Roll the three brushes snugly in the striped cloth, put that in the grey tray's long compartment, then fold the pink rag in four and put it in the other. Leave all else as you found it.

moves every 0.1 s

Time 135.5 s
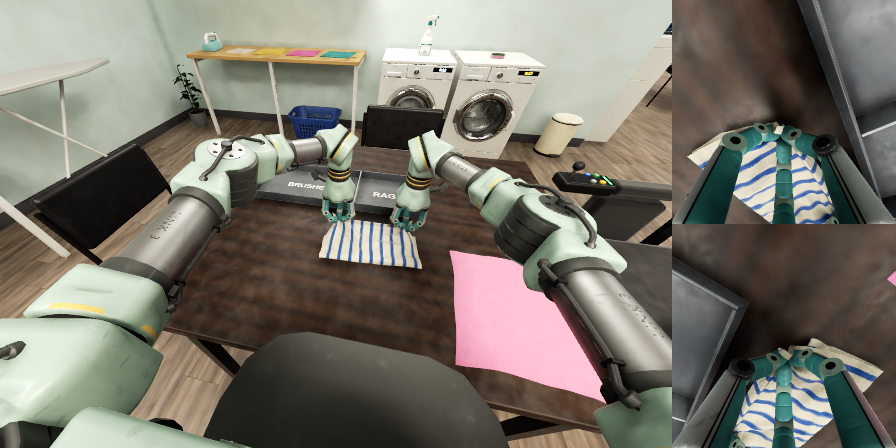C545 R550626378500600501482501402000t500496647i507508647m493504641e573564310 L501626387500600501518499598002t500504647i509492647m492495641e454555335

R495460471 L496459471499500500500
R494462467 L495461466
R493467462 L493466463t500485491
R493470460 L493470460
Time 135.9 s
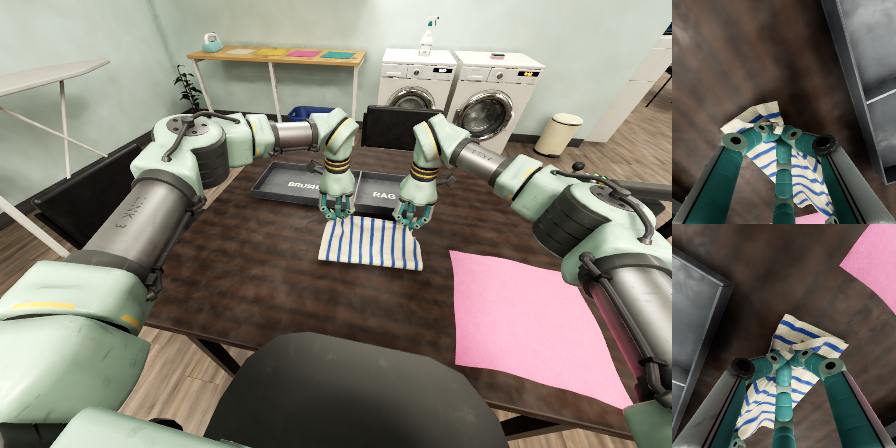C545 R548614368500600500482500402000t500496647i507508647m493504641e584558308 L499615377500600501518499598002t500504647i509492647m492495641e444546335

R493474457 L492474458
R493477456 L492477455
R492482454 L491481454
R492486453 L491486453
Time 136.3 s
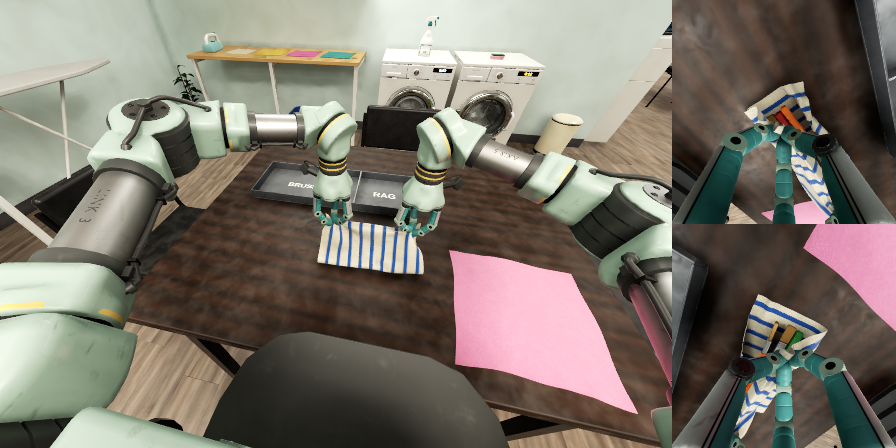C545 R546608355500600500482500402000t500496647i507508647m493504641e594555304 L497608364500600501518499598002t500504647i509492647m492495641e434540334

R491493452e519507490 L491493452e484496497
R492500452 L491501452e481503497
R492508452 L492507452
R492512453 L491512453
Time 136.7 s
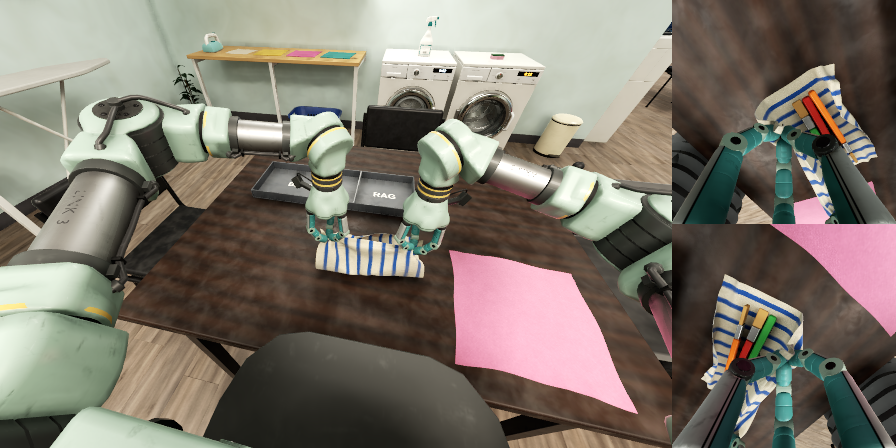C545 R543608340500600500482500402000t500496647i507508647m493504641e600557300 L494608349500600501518499598002t500504647i509492647m492495641e427539332

R492516454 L492516454
R491518455 L492519455
R492522457 L492522457
R492525459 L492525458
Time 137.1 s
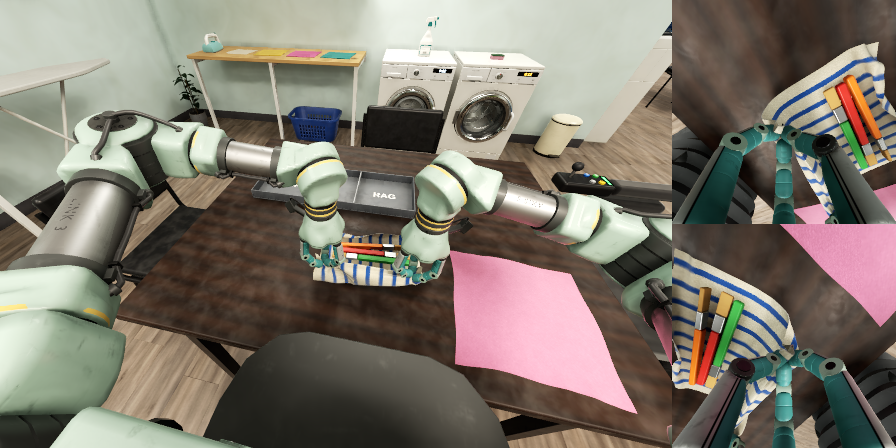C545 R541614326500600500482500402000t500496647i507508647m493504641e604563298 L492615335500600501518499598001t500504647i509492647m492495641e423543332

R493528460 L493528460
R493529461 L493529461499500500500
R493528461 L493528461
R493526461 L493526461
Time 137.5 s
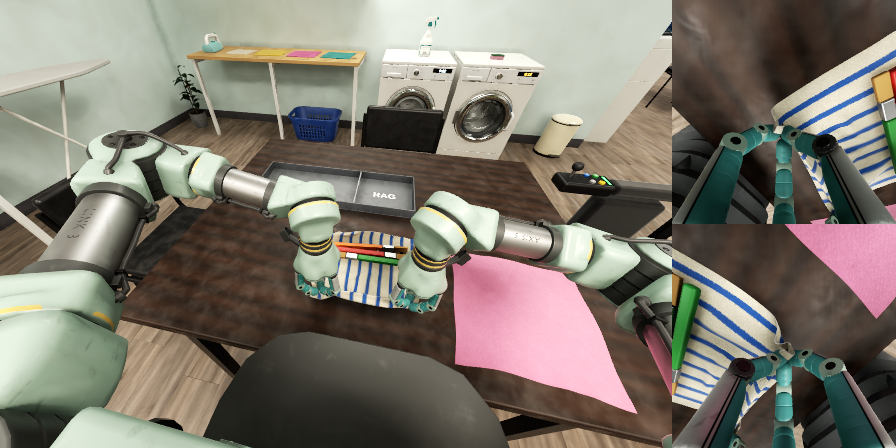C545 R538624314499600500482500402000t500496647i507508647m493504641e606571295 L489624323500600500518500598001t500504647i509492647m492495641e421550332

R494521466 L494521466
R495516472 L495516472
R497509482 L497509482
hold
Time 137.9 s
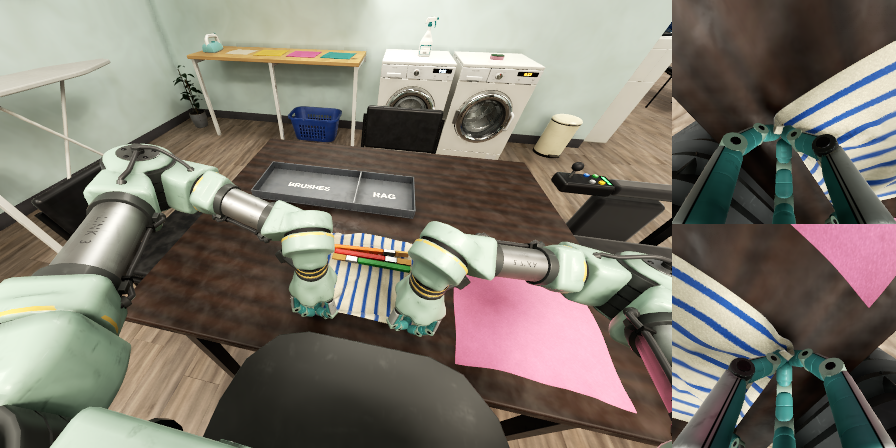C545 R537629306499600500482500402000t500496647i507508647m493504641e606577294 L488629315500600500518500598001t500504647i509492647m492495641e422556333

hold
hold
R500499499
hold
hold
hold
R500499500
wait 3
R499500496500501500500 L500500496
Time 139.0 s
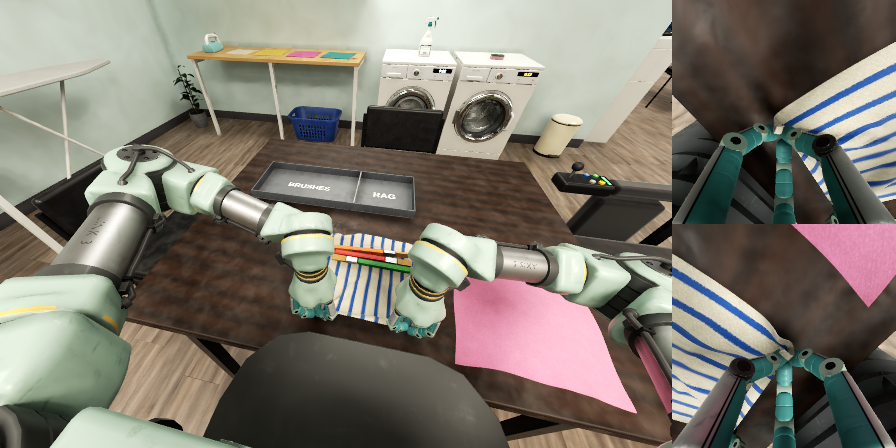C545 R537629306499600500482500402000t500496647i507508647m493504641e606577294 L488629314500600500518500598001t500504647i509492647m492495641e422556333

R499501493 L499501493501501500500
R498501491500502499500 L499501491501502500500
R499501491i484486489 L499501491
R499500493t500506495i490490492m499500500 Lt500493495i489510493m500500501
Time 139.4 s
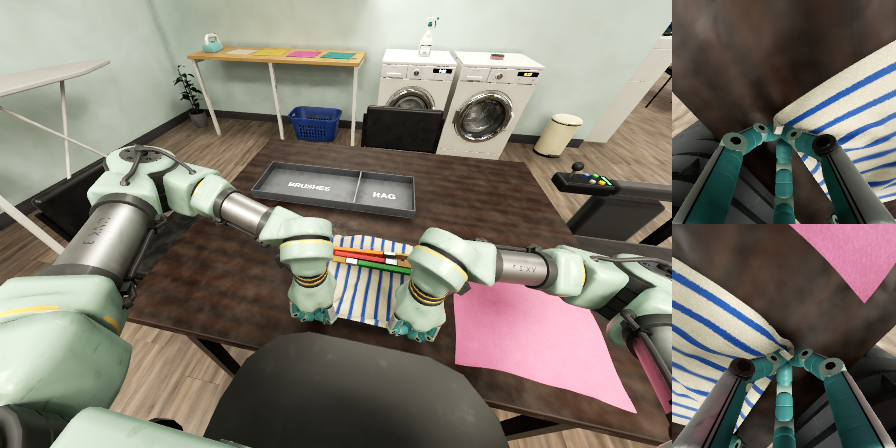C545 R537630304500600500480500402000t500496647i507508647m493504641e605578294 L488630312500600500519500598001t500504647i509492647m492495641e422556333

Rt500492499i503497498m492504504 Lt500508499i501503498m493496504
Rt500483500i512503500m488507506 Lt500517499i510497499m489494505
Rt500483501i514505501m489506505 Lt500517499i512495500m490494504
Lt500512500i510495501
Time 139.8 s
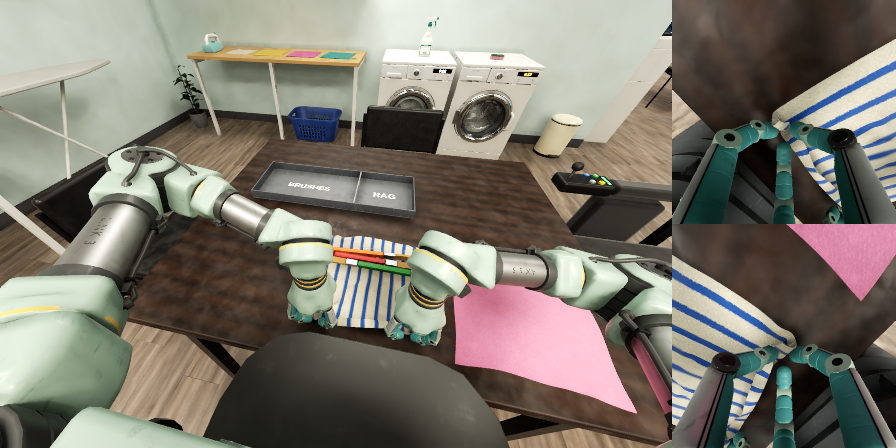C545 R537630303500600500480500402022t500481646i515509646m483510646e605578294 L488630312500600500520500598022t500519646i516491646m483490646e423557333

Rt500496500i505502501 Lt500504500i504498501
hold
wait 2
R500497499t500496500i503502499m496503500 L500497499t500505500i504497500m495497500
R500489499t500492500i506504499m493504500e500498501 L500489499t500508500i507496500m493496500
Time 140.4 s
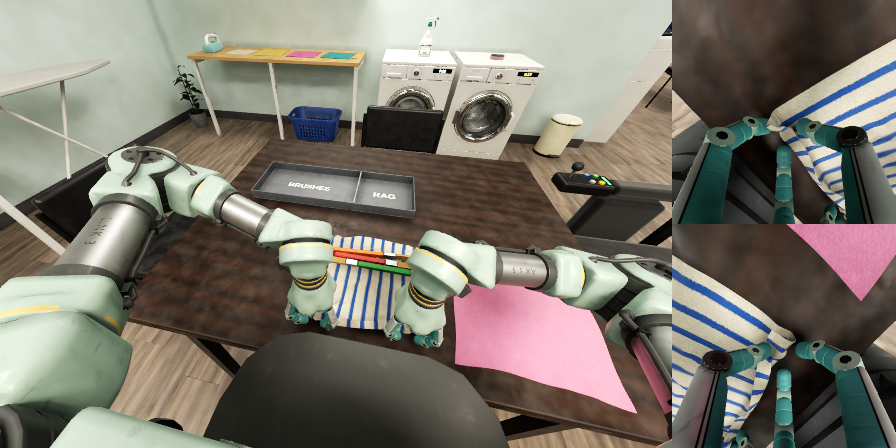C545 R537630303500600500480500402034t500474647i522512646m479512646e605578294 L488630312500600500520500598035t500526646i522487646m478487646e423557333

R500479501i506504500 L500479500
R501470506 L501470506
R504468514m498501500 L503467515
R508474529 L506473531
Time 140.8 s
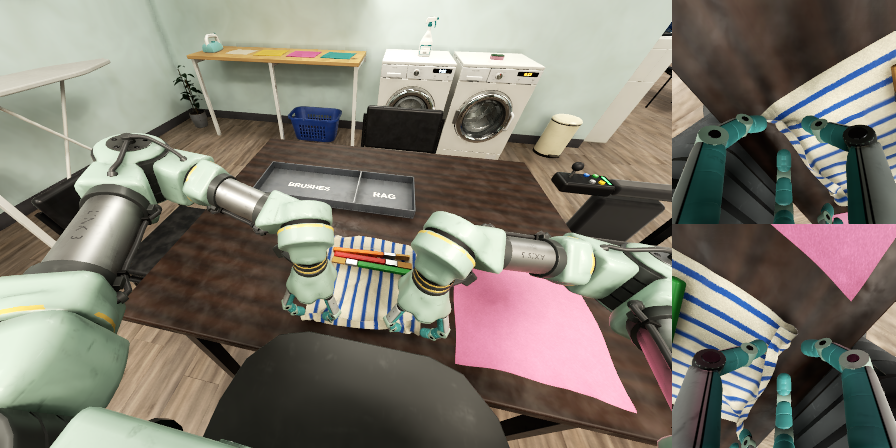C545 R537622305500600500480500402045t500469647i527515647m474515646e605574295 L488621314500600501520499598046t500531646i527485647m474485646e422551333

R512482544 L509482545
R514490555 L511491556
R516495560 L512495561
R516497561 L512497563
